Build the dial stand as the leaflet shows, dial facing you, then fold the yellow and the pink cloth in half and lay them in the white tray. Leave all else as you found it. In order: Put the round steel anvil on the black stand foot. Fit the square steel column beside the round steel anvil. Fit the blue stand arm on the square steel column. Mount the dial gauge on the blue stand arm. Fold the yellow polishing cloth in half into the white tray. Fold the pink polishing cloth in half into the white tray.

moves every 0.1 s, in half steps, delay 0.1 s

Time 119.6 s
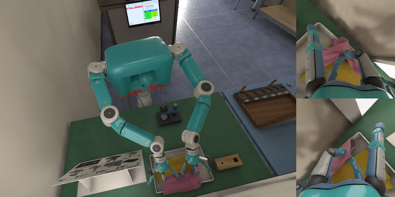C554 R501722271512576436491565575000t500494621i583500619m500506617r417500619e432662338 L544722280512576436510435425000t500504621i583500619m500491619r424500622e567666379

R492534549526506500500 L491534547526506500500
R489534547524506500500 L490534549524506500500
R489534547524506500500 L490534549524506502500
R489534547524506502500 L491532547524506502500
R491530543524506502500 L491530543522506500500e498502498
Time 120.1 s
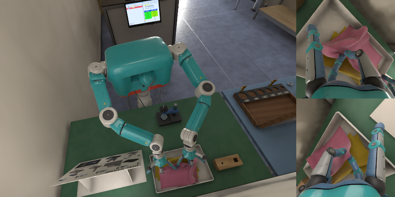C554 R498733284509589455495546589000t500494621i583500619m500506617r417500619e430666339 L542732293509589455506455411000t500504621i583500619m500491620r424500622e569668380

R495524535518504501500 L493524535518506501500
R496516524512502501500 L494514523512504501500
R497506514 L497508512508502501500
R498500506502502500500
hold
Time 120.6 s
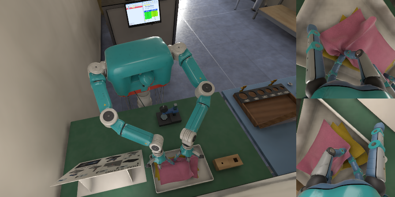C554 R497738291507594466497534594000t500494621i583500619m500506617r417500619e430668339 L541738300507594466503466406000t500504621i583500619m500490620r424500622e568669380

Lm500535465
hold
R500496502t500527476 L500496502t500474475i502500498m500535466
R500492502t500514487i504500497m500481485r496500497 L500494502t500487487i504500497m500523481r495500497
R500490502t500487500i507500495m500512502r493500495 L500490502t500513500i507500495m500493500r488500494
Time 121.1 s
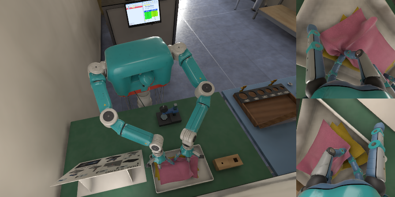C554 R497738291507594466498534594000t500494621i583500619m500506618r417500619e430668339 L540738300507594467503466406000t500504621i583500619m500490620r424500622e569669380

R498488500t500469503i512500491m500536506r488500491 L498488502t500536503i513500490m500468504r485500491
R498488500t500462503m500542506 L498488502t500537504m500461504r487500491
R500484502m500532504 L500484502t500530502
R500478502m500515500 L502478502t500513500i506500495m500485500r495500496
R504464502t500496500i503500498r497500497 L512466503i506500495r495500496
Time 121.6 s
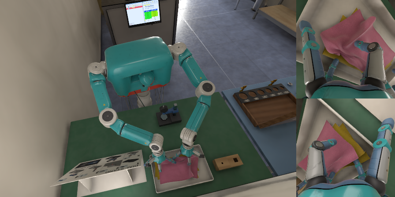C554 R497735291507594466498534594072t500457623i594500610m500543623r406500611e429667338 L541735300507594467503466406072t500543623i592500612m500457623r411500615e570667380

R512454501m500501500r498500498 L524454504i503500497
R522452502 L542450505i502500498
R528456502r497500498 L559454506r497500497
R532456502 L565456507r497500497
R531452506r498500498 L563454511i503500497
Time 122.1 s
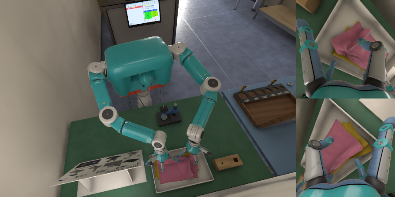C554 R502724291507594466498534594077t500455623i595500610m500545623r405500609e435661339 L551724301507594467503466406077t500545623i594500610m500455623r408500612e579661384

R525444516 L556442522r494500495
R518432529 L545432533
R505422542 L522422547i502500498
R494416555500498500500e473450482 L500416558r498500498
R483414561 L487414563498500500500e539450533
